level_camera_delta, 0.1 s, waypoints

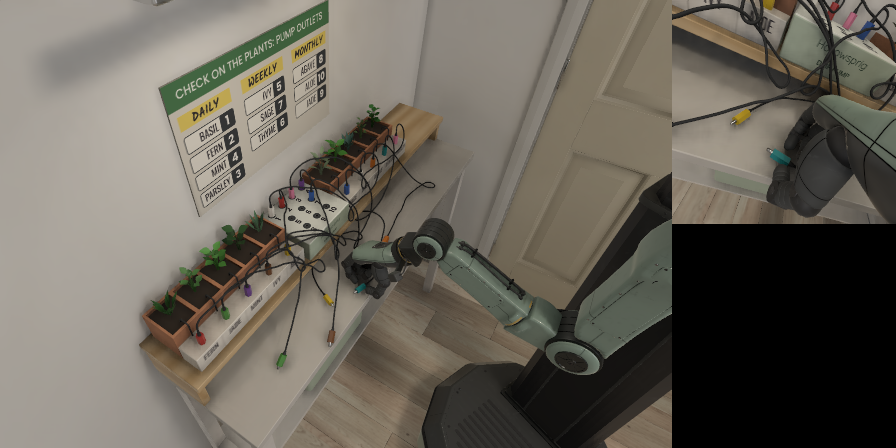R 68 883 635, -14 98 -15, -72 0 69, 13, tips 22 34 129, 23 79 130, 8 52 89, -13 48 79. Base. Camera 884, 0 72 70, 100 0 0

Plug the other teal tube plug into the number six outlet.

R501504500500503500492t500505500i501495500m500500500r500500500 B500500500
